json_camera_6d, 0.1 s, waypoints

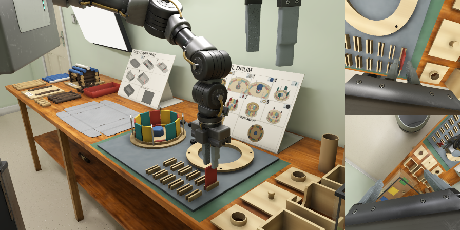R 139 -96 459, 6 93 35, -10 -35 93, 110. L 112 137 908, 6 93 36, 63 24 -73, 22. Base. Camera 552, -6 -93 -35
{"right": {"position": [0.139, -0.096, 0.459], "rotation": [-0.993, 0.095, -0.074, -0.102, -0.347, 0.932], "gripper": 0.110}, "left": {"position": [0.112, 0.137, 0.908], "rotation": [0.771, -0.271, 0.577, 0.634, 0.240, -0.735], "gripper": 0.022}, "base": [0.000, 0.000, 0.000]}

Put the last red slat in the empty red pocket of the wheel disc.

{"right": {"position": [0.139, -0.096, 0.459], "rotation": [-0.993, 0.095, -0.074, -0.102, -0.346, 0.933], "gripper": 0.110}, "left": {"position": [0.113, 0.148, 0.912], "rotation": [0.770, -0.272, 0.576, 0.635, 0.239, -0.735], "gripper": 0.022}, "base": [0.001, 0.000, 0.000]}
